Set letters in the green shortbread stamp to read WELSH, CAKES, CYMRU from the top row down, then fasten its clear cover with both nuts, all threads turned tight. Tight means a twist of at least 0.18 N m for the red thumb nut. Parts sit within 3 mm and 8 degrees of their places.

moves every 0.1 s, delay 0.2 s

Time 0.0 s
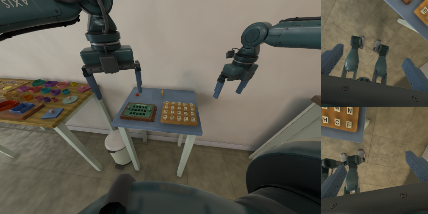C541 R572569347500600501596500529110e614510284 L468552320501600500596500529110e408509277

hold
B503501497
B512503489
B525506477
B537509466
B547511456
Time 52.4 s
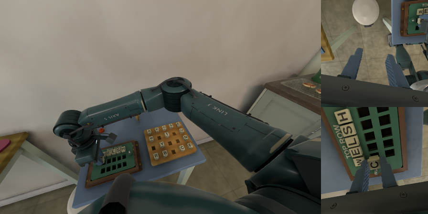C541 R439614297500600500530500404021e511548315 L397560279500600500600500497044e366533216

R500511500
R500511500
R500509500
R500505500
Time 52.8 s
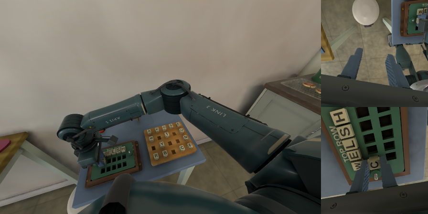C541 R439618297500600500530500404021e511550315 L397560279500600500600500497044e366533216

hold
hold
R500501500500500500510
R500501500500500500503
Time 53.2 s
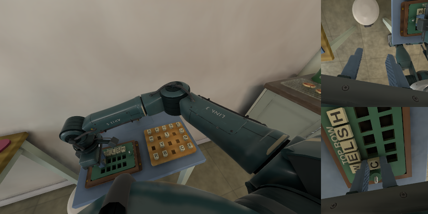C541 R439620297500600500530500404021e511551315 L397560279500600500600500497044e366533216

R500494501
R499482503
R506473506
R517473515
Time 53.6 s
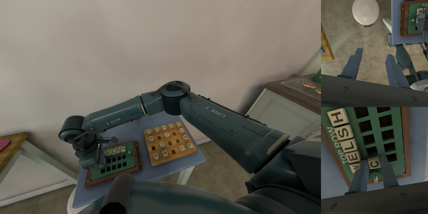C541 R439618297500600500530500404024e511550315 L397560279500600500600500497044e366533216

R530482526500500500508
R538492533
R543499537e545495519
R544502538e547496515
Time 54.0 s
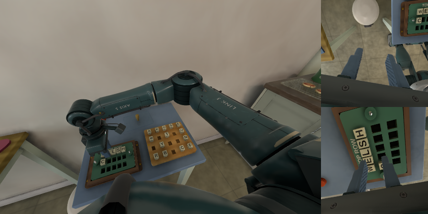C541 R448609305500600500530500404031e519545320 L397560279500600500600500497044e366533216

R544502538e545497511
R543501538e543497508
R543502537
R541504535
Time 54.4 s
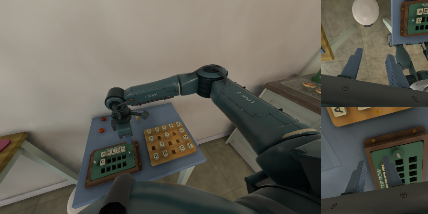C541 R466609321499600500530500404032e538543326 L397560279500600500600500497044e366533216

R534510529
R523517521
R513516511
R506509504
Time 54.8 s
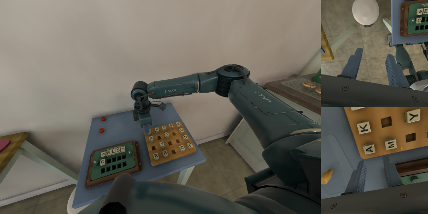C541 R482612335500600500530500405032e555543328 L397560279500600500600500497044e366533216

R501502501
hold
hold
R500508500
R500515500
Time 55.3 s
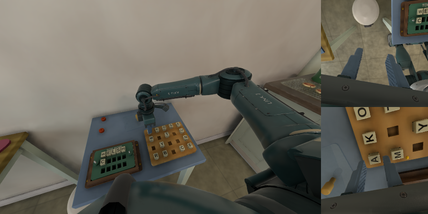C541 R484615336500600500530500405032e558545328 L397560279500600500600500497044e366533216

R500515500
R500508500500500500485
R500503500
hold
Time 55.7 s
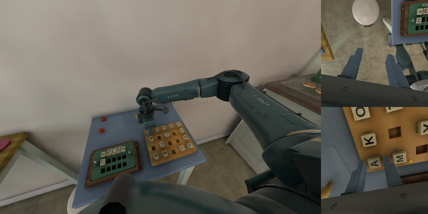C541 R484620336500600500530500404032e557548327 L397560279500600500600500497044e366533216

hold
hold
R500499500500500500494
R500497500
R500486500
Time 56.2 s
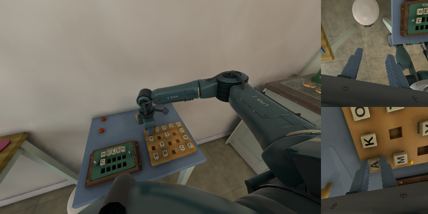C541 R484621337500600500530500404021e557548327 L397560279500600500600500497044e366533216

R498475499
R491467492
R482468483
R470479473
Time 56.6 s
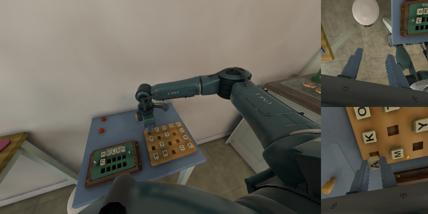C541 R484613336500600500529500404021e557545328 L397560279500600500600500497044e366533216

R462492465
R458499460
R458500460e457499494
R458500461e455499490
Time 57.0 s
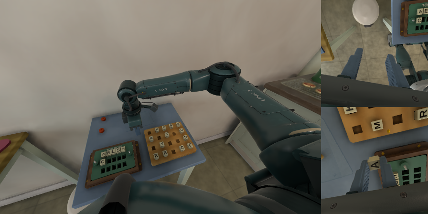C541 R471606324500600500530500404021e547541327 L397560279500600500600500497044e366533216

R459501461e456500488
R461503463
R463505466
R476517477
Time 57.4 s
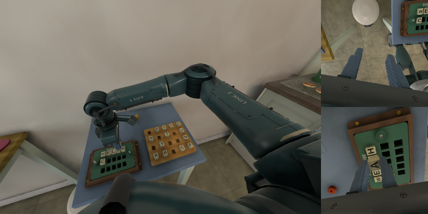C541 R453607307500600500530500404021e528542324 L397561279500600500600500497044e366534216

R488522489
R497517497
hold
hold
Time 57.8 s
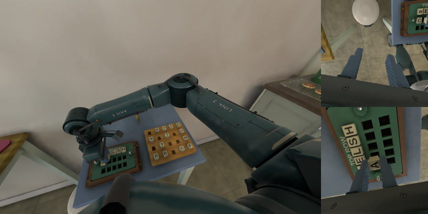C541 R444614299500600500530500404021e516546318 L397561279500600500600500497044e366533216

hold
R500503501
R500507500
R500510500
R500512500
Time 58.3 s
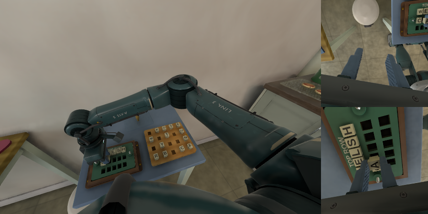C541 R444615299500600500530500404021e516547318 L397561279500600500600500497044e366533216

R501511500
R501509499
R500505500
hold
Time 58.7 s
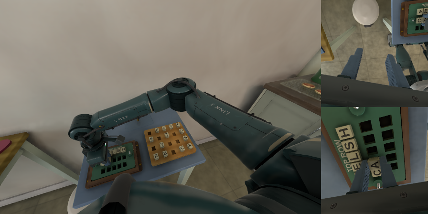C541 R444620299500600500530500404021e515550318 L397561279500600500600500497044e366533216

hold
hold
R500501500500500500510
R500501500500500500503
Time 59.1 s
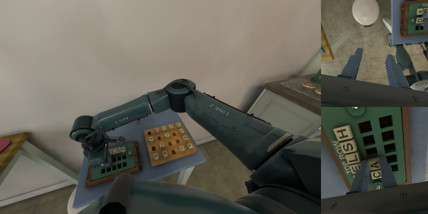C541 R444621299500600500530500404021e515550318 L397561279500600500600500497044e366533216

R500494501
R499483502
R505475504
R514473510
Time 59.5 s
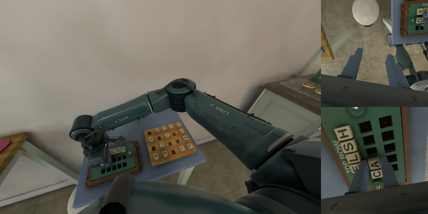C541 R444619299500600500530500404024e515550318 L397561279500600500600500497044e366533216

R525479520500500500508
R535491528500501500500
R540499533
R541501534
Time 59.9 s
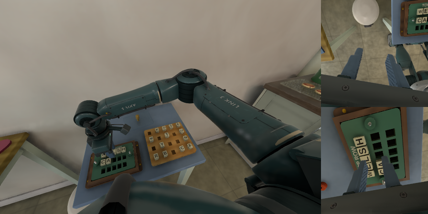C541 R452609305500600500529500404031e522544321 L397561279500600500600500497044e366533216

R542501534500501499500
R542502533
R542502534
R541501534499501500500
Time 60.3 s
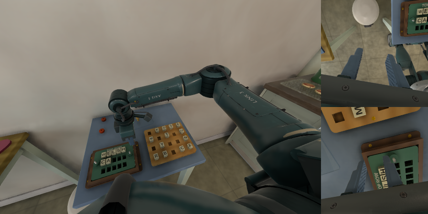C541 R469610319500600500528500404032e541543327 L397561279500600500600500497044e366533216

R540502533
R538505531500501500500
R531510525
R521516517
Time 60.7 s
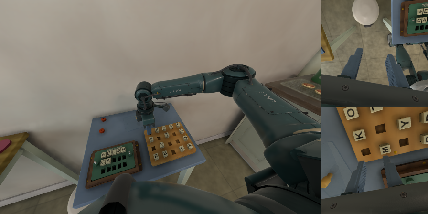C541 R487611333500600499527500404032e559543327 L397561279500600500600500497044e366533216

R512515509
R505508504
hold
hold
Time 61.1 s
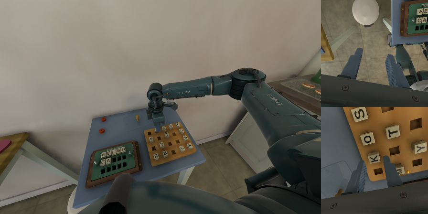C541 R495616339500600500527500404032e567546326 L397561279500600500600500497044e366533216

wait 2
R500508499500501500500
R500516499
R500515499
R500507500500500500485
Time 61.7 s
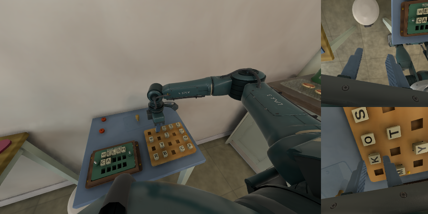C541 R495617340500600500526500403032e567546326 L397561279500600500600500497044e366533216

R500503500
hold
hold
R500500500
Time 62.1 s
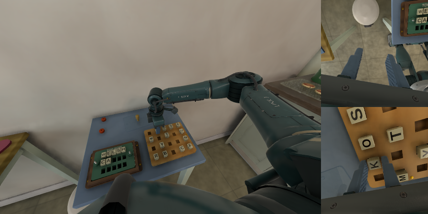C541 R495621339500600500526500403022e567548326 L397561279500600500600500497044e366533216

hold
R500497500500500500494
R500488500
R499477499
R493468494e496482501 Le500501500
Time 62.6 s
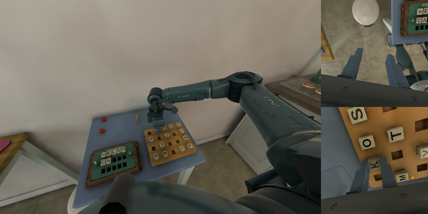C541 R495620339500600500526500403021e567548326 L397561279500600500600500497044e366533216

R485467488
R474478478
R465491470500499500500
R460498466
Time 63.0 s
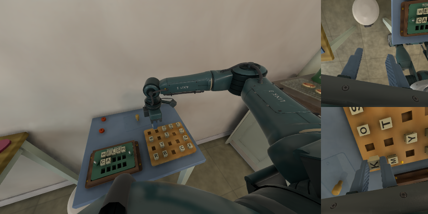C541 R490608336500600500526500403021e565542327 L397561279500600500600500497044e366533216

R460500466500499500500
R460500465500499500500
R460500465500498500500
R459500465
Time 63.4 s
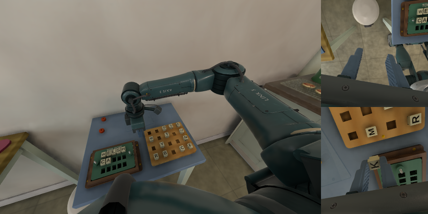C541 R474607322500600500527500404021e550541328 L397561279500600500600500497044e366533216

R460501466
R462504468500499501500e459502488
R467508472e463504487
R479515482e476506491
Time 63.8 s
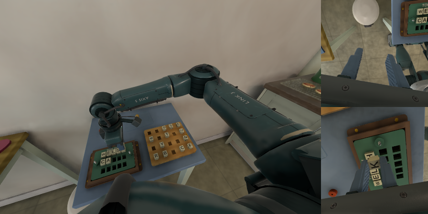C541 R457607307500600500529500404021e531542325 L397561279500600500600500497044e366533216

R490521491e489511495
R498515498
hold
R500500500
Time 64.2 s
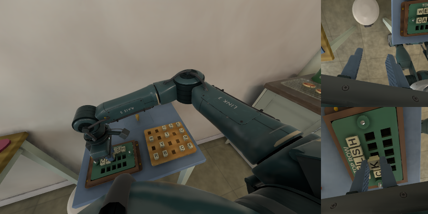C541 R449613300500600500529500404021e520544321 L397560279500600500600500497044e366533216

R500500500
hold
R501503501
R501507501
R501510500
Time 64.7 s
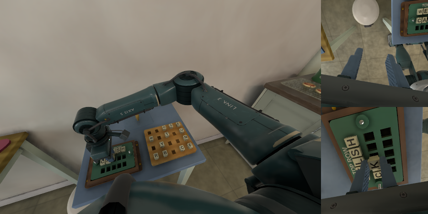C541 R449614300500600500529500404021e520545321 L397560279500600500600500497044e366533216

R500512500
R500511500
R500509500
hold
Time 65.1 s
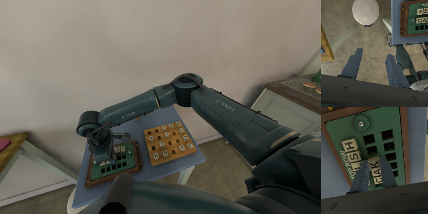C541 R449618300500600500529500404021e520547320 L397560279500600500600500497044e366533216

hold
hold
R500501500500500499510
R500501500500500499503
R500495500
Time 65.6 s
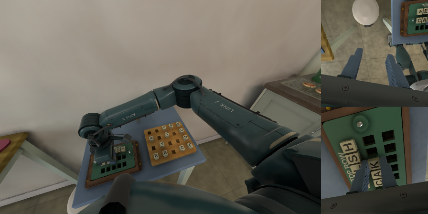C541 R449619300500600500529500404021e520548320 L397560279500600500600500497044e366533216

R500483500
R506474504
R515473511
R527480518500500500508
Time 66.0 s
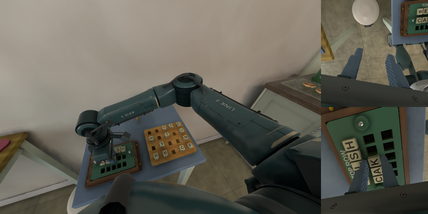C541 R450615300500600500529500404024e520547320 L397560279500600500600500497044e366533216

R538490524
R544498529
R546502530
R546502530
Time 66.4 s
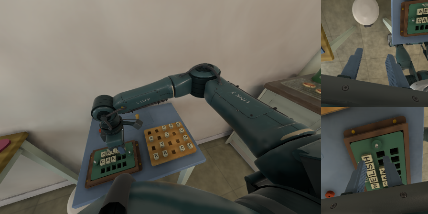C541 R462608309500600500529500404032e532541325 L397560279500600500600500497044e366533216

R546501529
R546500529
R545501530
R545501530
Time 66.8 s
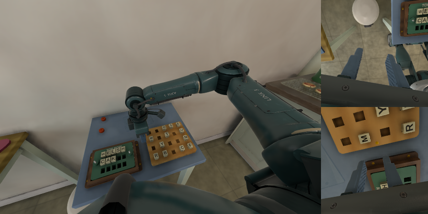C541 R482609321500600500529500404032e553541328 L397560279500600500600500497044e366533216

R545501530e544496491
R545500529500500500500
R545500529
R545502529
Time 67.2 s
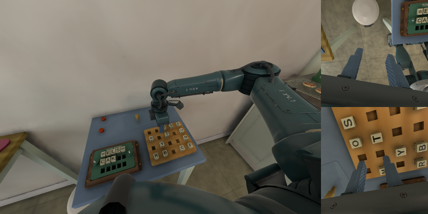C541 R501608334500600500529500404032e572540325 L397560279500600500600500497044e366532216

R543505528
R534510522
R523516515
R513516508
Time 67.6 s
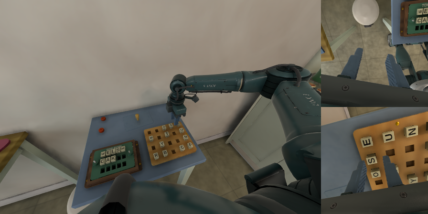C541 R519610346500600500529500404032e587541320 L397560279500600500600500497044e366532216

R505508504500500500500
R501502501
hold
hold
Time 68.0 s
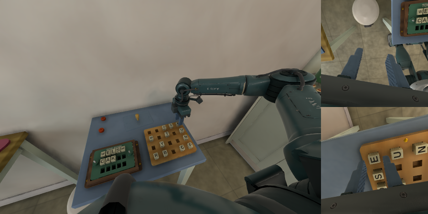C541 R524614349500600500529500404032e591543318 L397560279500600500600500497044e366532216

hold
R500508500
R500515500
R500514500
R499508500500500500485e498501501
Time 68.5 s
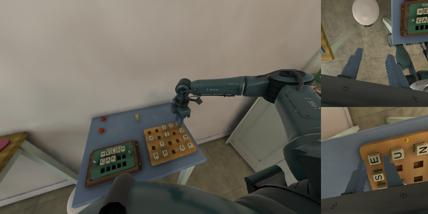C541 R524617349500600500529500404032e590544318 L397560279500600500600500497044e366532217

Re498498501
R500501500
hold
R500500500
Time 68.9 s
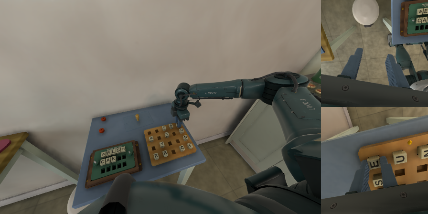C541 R524621349500600500529500404022e590545318 L397561279500600500600500497044e366533216

R500500500500500500494
R500497500
R500488500
R499476500
R492468495
R483467489
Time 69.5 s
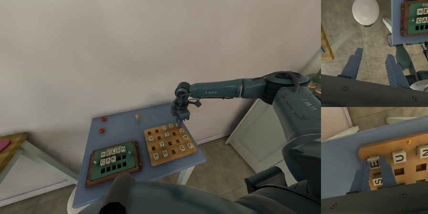C541 R524619349500600500529500404021e590545318 L397561279500600500600500497044e366533216

R471478481
R461491474
R456499470e466497514
R454501469e464495513
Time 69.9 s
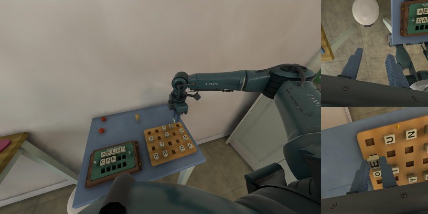C541 R517607344500600500529500404021e587540320 L397560279500600500600500497044e366533216

R455500469
R455500470
R455500470
R455500470
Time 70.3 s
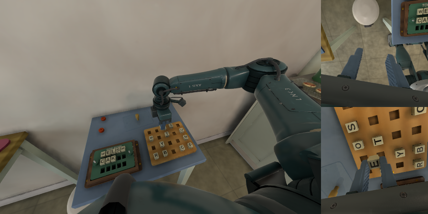C541 R498605332500600500529500404021e572538325 L397560279500600500600500497044e366532217

R456500470
R456500470
R455500470
R455500470
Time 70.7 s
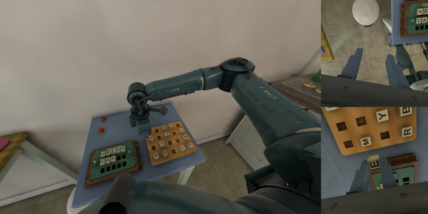C541 R479605319500600500529500404021e553539328 L397560279500600500600500497044e366532217

R458503472
R464508475
R476516484
R489521492
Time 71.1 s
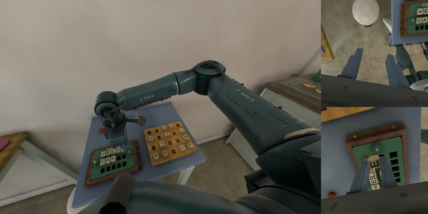C541 R461606306500600500529500404021e532540325 L397560279500600500600500497044e366532217

R497515498
R499506500
hold
hold
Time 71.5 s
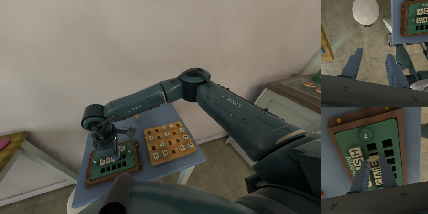C541 R454613302500600500529500404021e525544322 L397560279500600500600500497044e366532216

R500503500
R500507500
R500511500
R500512500
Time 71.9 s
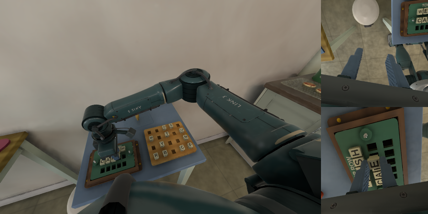C541 R454613302500600500529500404021e525544323 L397560279500600500600500497044e366532217

R500511500
R500508500
R500505500
hold
